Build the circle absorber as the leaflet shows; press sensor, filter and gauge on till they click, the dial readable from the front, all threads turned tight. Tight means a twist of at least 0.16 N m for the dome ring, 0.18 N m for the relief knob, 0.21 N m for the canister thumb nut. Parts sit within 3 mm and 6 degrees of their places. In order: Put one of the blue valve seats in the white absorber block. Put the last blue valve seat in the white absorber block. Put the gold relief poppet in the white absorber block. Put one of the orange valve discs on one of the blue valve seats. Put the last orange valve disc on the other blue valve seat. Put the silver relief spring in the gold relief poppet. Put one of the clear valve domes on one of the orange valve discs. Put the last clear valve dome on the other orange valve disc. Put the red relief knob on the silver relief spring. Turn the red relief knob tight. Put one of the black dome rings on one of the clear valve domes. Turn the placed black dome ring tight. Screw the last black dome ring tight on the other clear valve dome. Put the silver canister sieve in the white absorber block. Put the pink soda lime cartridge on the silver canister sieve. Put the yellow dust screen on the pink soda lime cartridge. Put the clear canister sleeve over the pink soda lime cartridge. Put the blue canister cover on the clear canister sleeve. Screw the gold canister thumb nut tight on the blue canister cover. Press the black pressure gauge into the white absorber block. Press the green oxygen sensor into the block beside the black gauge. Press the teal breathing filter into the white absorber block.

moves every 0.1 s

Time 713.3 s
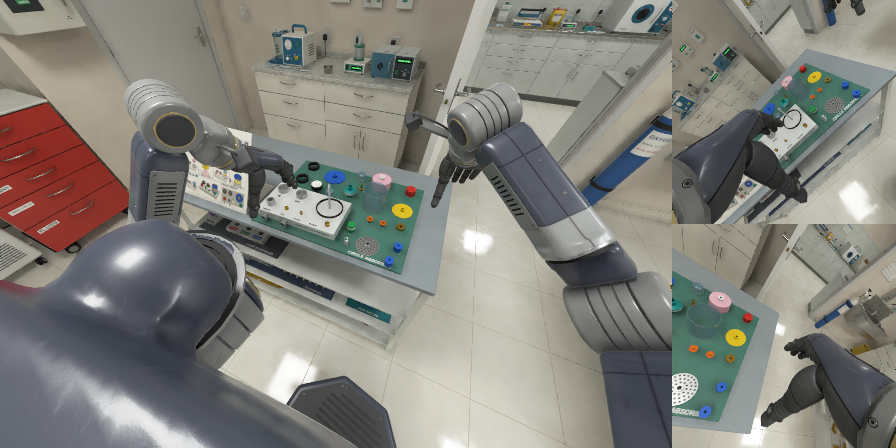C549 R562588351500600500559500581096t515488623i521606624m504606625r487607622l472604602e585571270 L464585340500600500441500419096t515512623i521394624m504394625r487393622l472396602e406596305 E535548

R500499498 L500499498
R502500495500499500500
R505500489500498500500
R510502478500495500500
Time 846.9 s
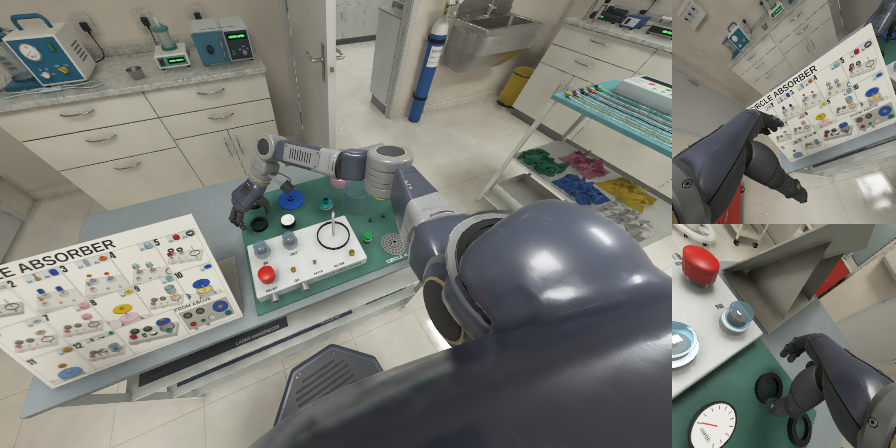C555 R434643356493599508423500436068t515505624i524589625m506589625r490540566l479539560e524581336 L381582245500600500550500413096t515512623i521394624m504394625r487393622l472396602e389594178 E470554

R499517509
R501512502501499500500
hold
hold
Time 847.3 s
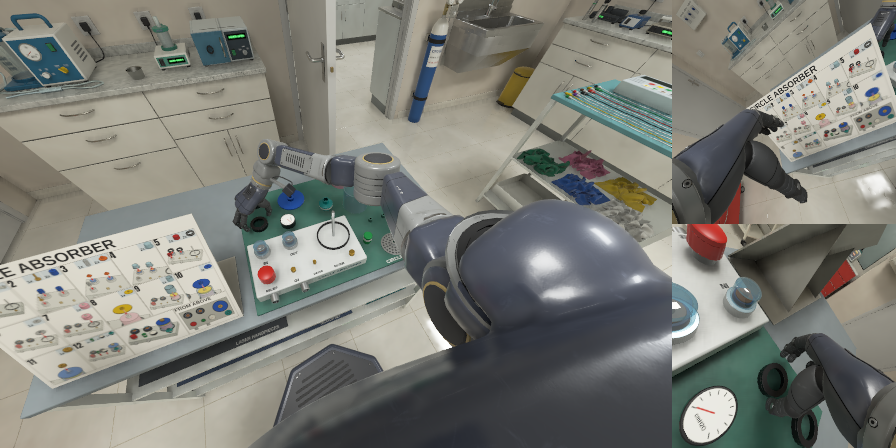C555 R434648358493599509425500434068t515505624i524589625m506589625r490540566l479539560e519583335 L381582245500600500550500413096t515512623i521394624m504394625r487393622l472396602e389594178 E470554

R501499500
hold
R501501500t500501500i500498500m500498500
R501505501
R500508501500499501500
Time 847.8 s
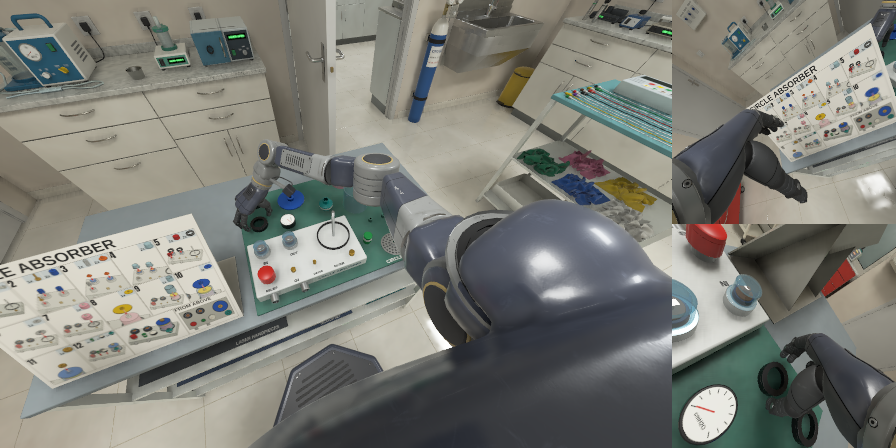C555 R434650359492599509425501434066t515506624i524587625m506587625r490540566l479539560e518583335 L381582245500600500550500413096t515512623i521394624m504394625r487393622l472396602e389594178 E470554

R500509500
R501508499t500506500i500495500m500495500
R502505500
R501502500t500506500i500495500m500495500
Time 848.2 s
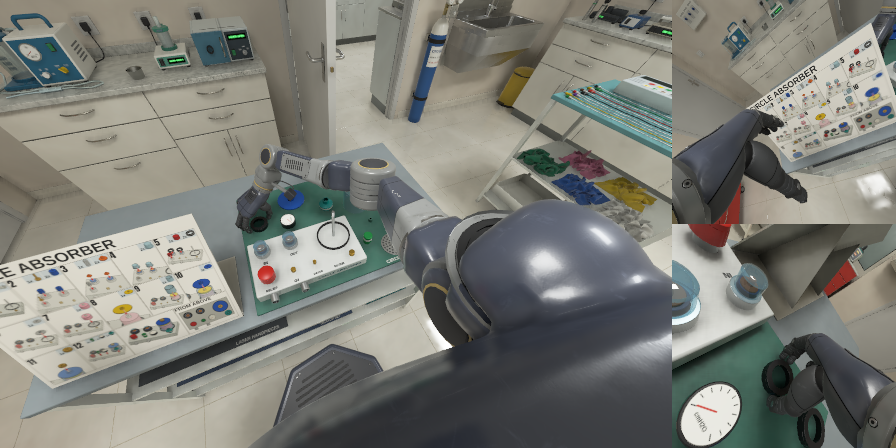C555 R433653359492599509426500433058t515510624i524583625m506583625r490540566l479539560e517585333 L381582245500600500550500413096t515512623i521394624m504394625r487393622l472396602e389594178 E470554

Rt500505500i500495500m500495500
Rt500505500i500495500m500495500
Rt500499500i500499500m500495500
Rt500504500i500499500m500499500r500500499
Rt500510499i499497499m500498499r500500497l500501498
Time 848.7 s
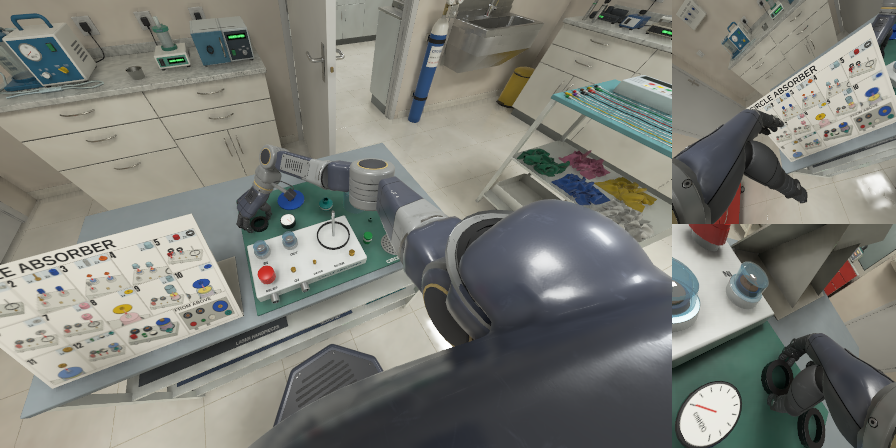C555 R433653359492599509426500433053t515512624i524580626m506579626r490540566l479539560e517585333 L381582245500600500550500413096t515512623i521394624m504394625r487393622l472396602e389594178 E470554

Rt501515499i499494500m500496499l501500497
R502498499r500500497l501501497
R502494499t501513499i500492500m500493499r500500497l501501497
R501488500i500491499r500500497
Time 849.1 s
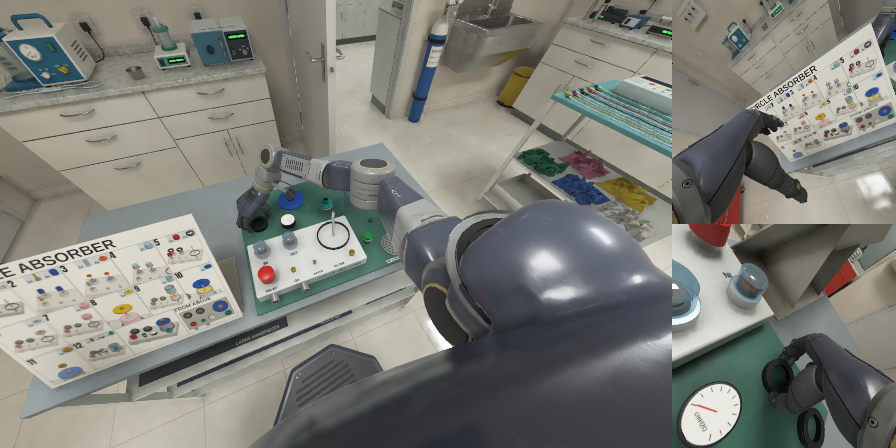C555 R433652359492599509426500433050t515515624i524580626m506579625r490540562l479540556e517585334 L381582245500600500550500413096t515512623i521394624m504394625r487393622l472396602e389594178 E470554

R502482497500498500500r500500497l500500498
R504476493500493500500i499492499r500500497l500500498
R507472487500485500500
R509470479500476500500t501514498i499493499r500501497l500501498e495482504
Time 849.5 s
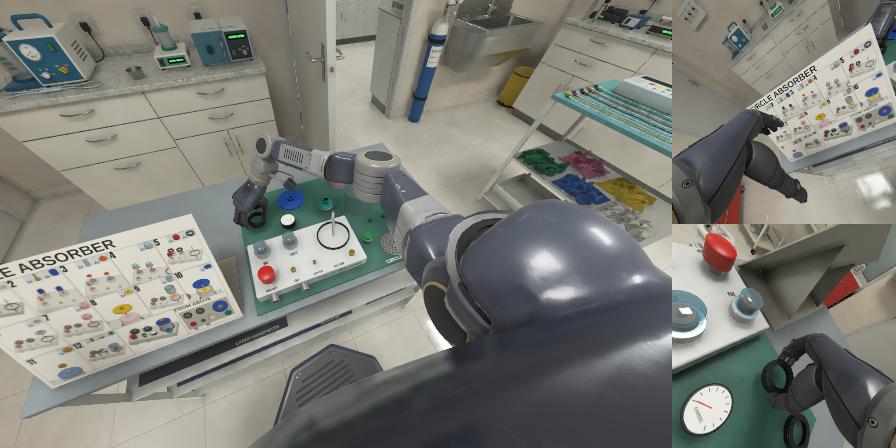C555 R434643356491599508434500425050t515514624i524579626m506579625r490540559l479540553e519581335 L381582245500600500550500413096t515512623i521394624m504394625r487393622l472396602e389594178 E470554

R510471474500471500500
R511473472500468500500
R512477471500467500500r499501499l500501499
R512481471500467500500
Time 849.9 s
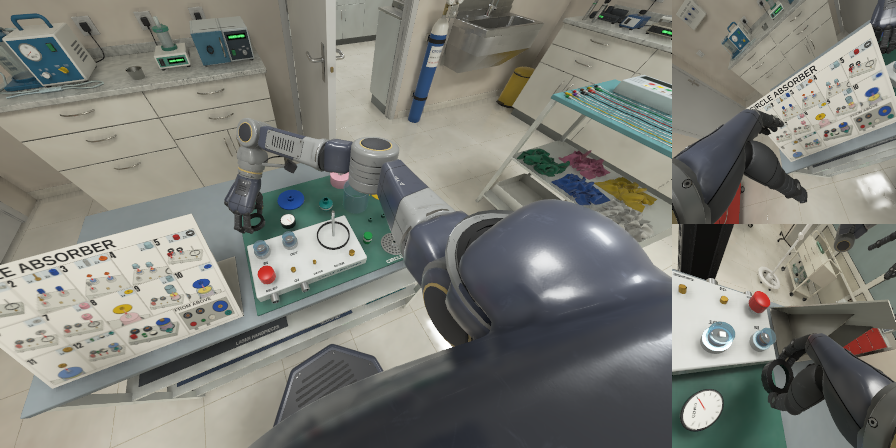C555 R439631344488599504475501403050t515514624i524579626m506579625r490541557l478541552e516575336 L381582245500600500550500413096t515512623i521394624m504394625r487393622l472396602e389594178 E470554

R511486471499467499500e483490496
R511491471499467499500r500502499e482490496
R510495474500470499500
R509499478500475500500
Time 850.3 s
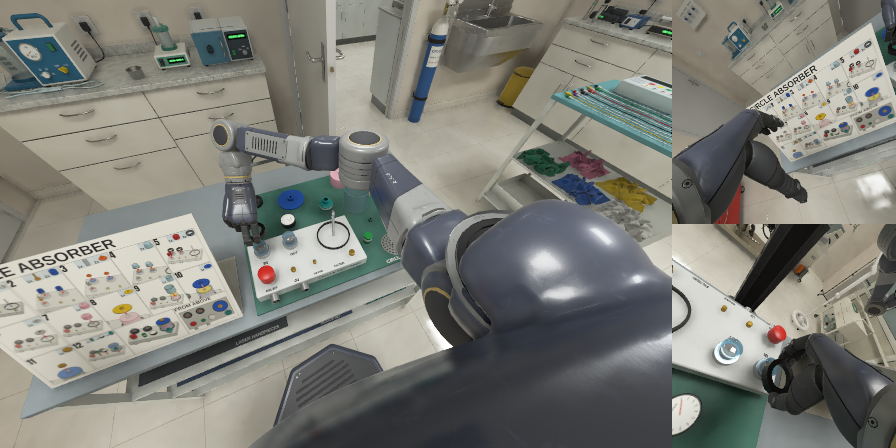C555 R443627332488599498524501403050t515514624i524579626m506579625r490543556l478542551e510571335 L381582245500600500550500413096t515512623i521394624m504394625r487393622l472396602e389594178 E470554

R507503484500482500500
R505507492500491500500
R503507497499497499500
R502505499
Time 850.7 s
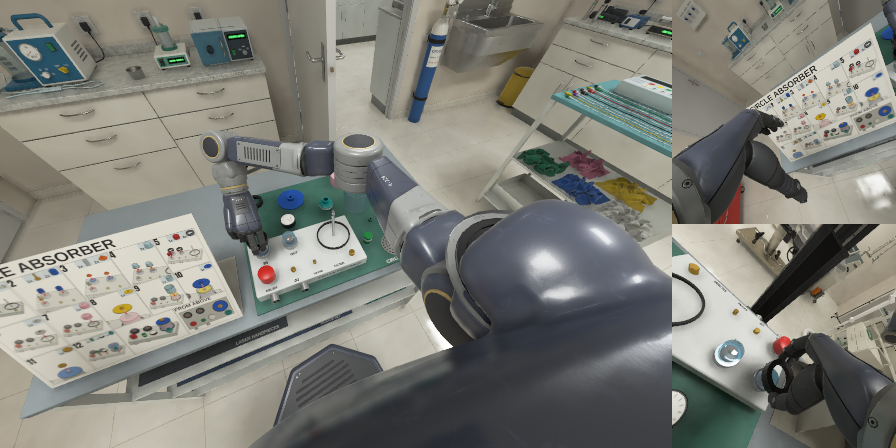C555 R445629328489599495540500408050t515514624i524579626m506579625r490543556l478542551e508572334 L381582245500600500550500413096t515512623i521394624m504394625r487393622l472396602e389594178 E470554

R501503499500500500500
hold
hold
hold
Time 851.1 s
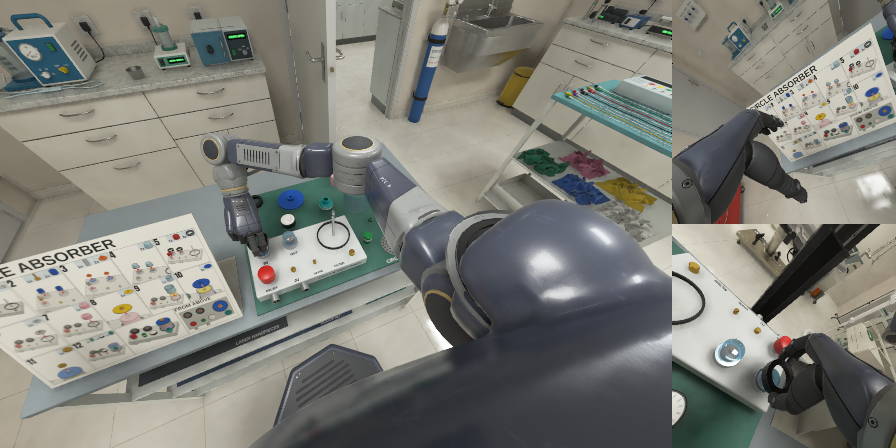C555 R445630327489599495540500409050t515514624i524579626m506579625r490543556l478542551e508573334 L381582245500600500550500413096t515512623i521394624m504394625r487393622l472396602e389594178 E470554

R501504500
R501509500
R502510499
R502509499
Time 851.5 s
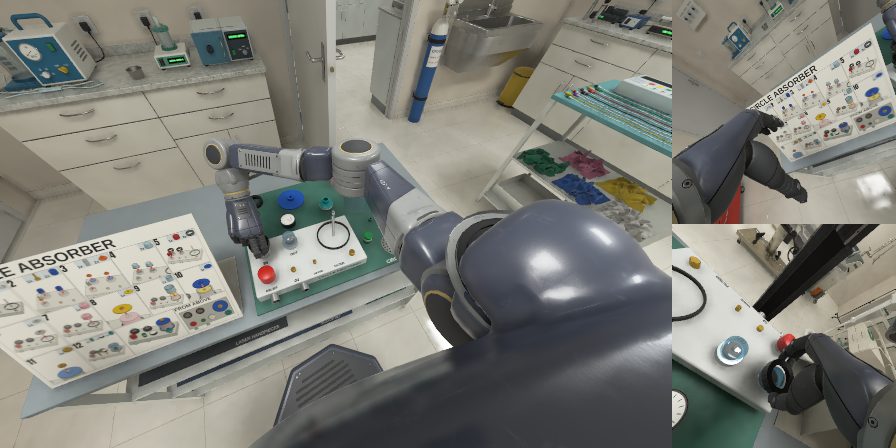C555 R445634327489599495540500409050t515514624i524579626m506579625r490543556l478542551e508574333 L381582245500600500550500413096t515512623i521394624m504394625r487393622l472396602e389594178 E470554

R501507500
R501504500
hold
hold
hold
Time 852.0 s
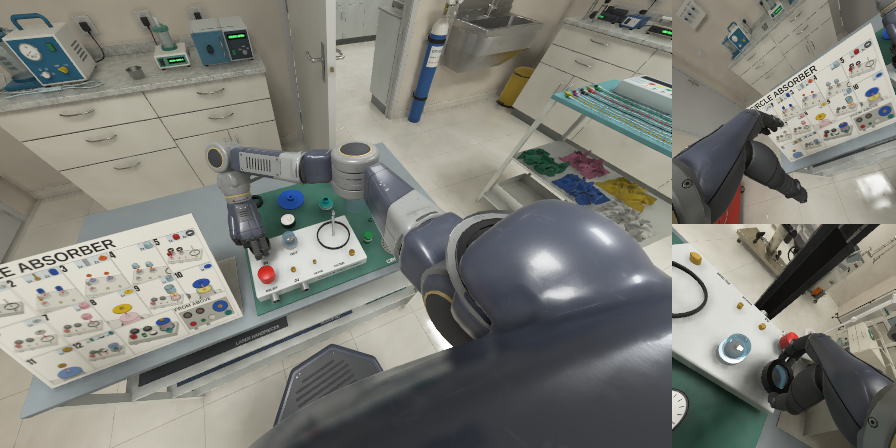C555 R445636327489599495540500408050t515514624i524579626m506579625r490543556l478542551e508576333 L381582245500600500550500413096t515512623i521394624m504394625r487393622l472396602e389594178 E470554

R501505499
R501509499e498502498
R502511499e499502498
R502509499e498503498
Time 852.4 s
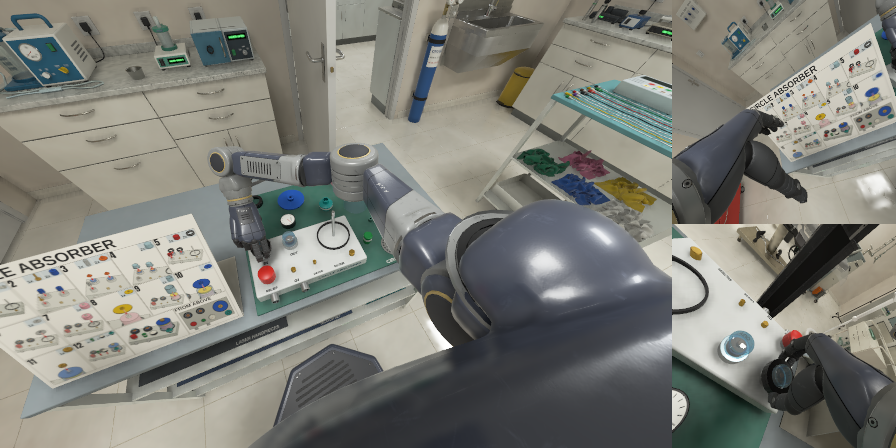C555 R445639327489599495540500408050t515514624i524579626m506579625r490543556l478542551e507577333 L381583245500600500550500413096t515512623i521394624m504394625r487393622l472396602e389594178 E470554

R501506499e498503498
Re498501499
Rt503514498i499493499
hold
Rt502510499i499495500m500495499
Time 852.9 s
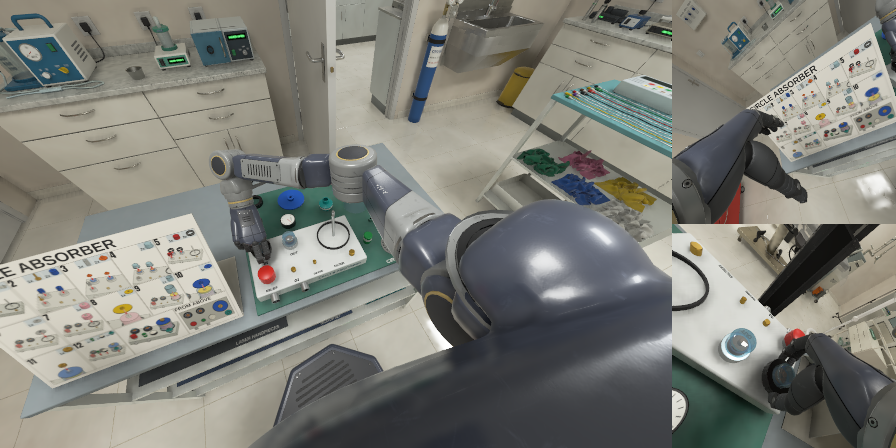C555 R444640327489599495540500409050t515514624i524579625m506579625r490543556l478542551e507577332 L381582245500600500550500413096t515512623i521394624m504394625r487393622l472396602e389594178 E470554

R502500500t500503500i500498500m500498500
R502499500t500499500i500501500m500501500
R501499500503500494500t500498500i500502500m500502500
R501498500505500489500t500504500i500498500m501498500r500497510l501497508
R501499499504500492500t501511500i499494500m501494499r500497509l501497507
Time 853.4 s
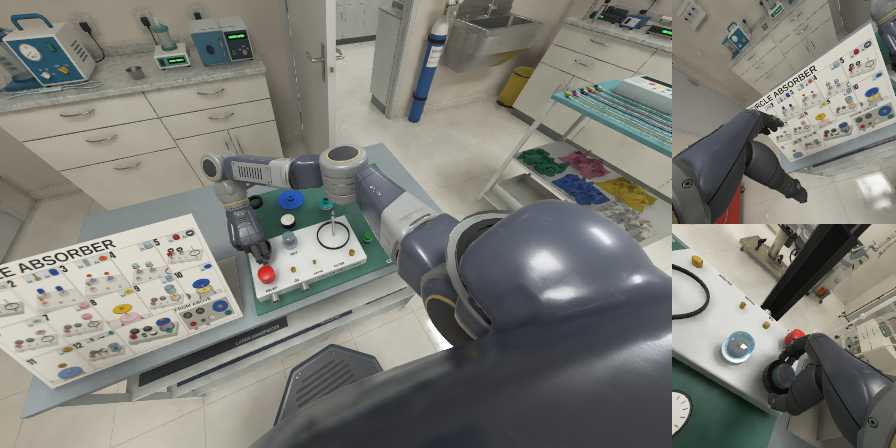C555 R445640327499600499540500409052t515513624i524580626m506580626r490541561l479540555e503576331 L381582245500600500550500413096t515512623i521394624m504394625r487393622l472396602e389594178 E470554

R501500499t501517498i499491499m500490498r500499503l500499503
R502500500t501519497i499491499m500490497r500500497l501500498
Rm500490498
Rr500500497l501501498
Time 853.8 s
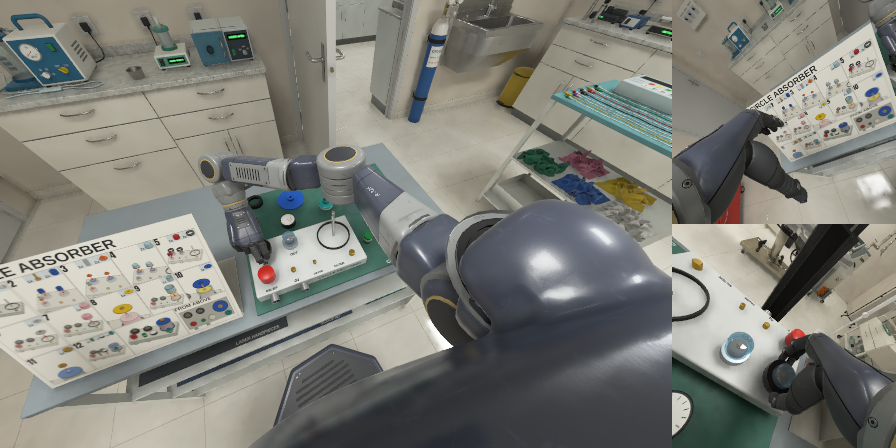C555 R445640327500600500540500409050t514515624i524579625m506580625r490540561l479539555e502576330 L381582245500600500550500413096t515512623i521394624m504394625r487393622l472396602e389594178 E470554

Rt502518497l500501498
R501500500500504500500r500501497l500500498
R502500500500523500500t502517497l500500498
R502500500500544500500e542508517
